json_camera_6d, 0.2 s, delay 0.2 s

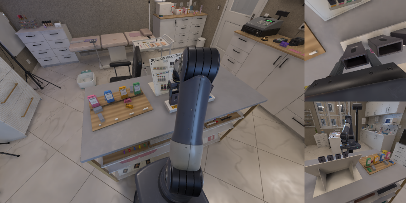R 162 -54 816, 1 67 74, 95 -24 21, 66. Base. Head -18 48. Camera 1575, 0 -67 -74
{"arm": {"position": [0.162, -0.054, 0.816], "rotation": [-0.324, -0.699, 0.637, 0.946, -0.245, 0.212], "gripper": 0.066}, "base": [0.000, 0.000, 0.000], "head": [-0.322, 0.831]}

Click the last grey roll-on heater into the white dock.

{"arm": {"position": [0.162, -0.046, 0.824], "rotation": [-0.324, -0.699, 0.637, 0.946, -0.245, 0.212], "gripper": 0.056}, "base": [0.000, 0.000, 0.000], "head": [-0.321, 0.832]}
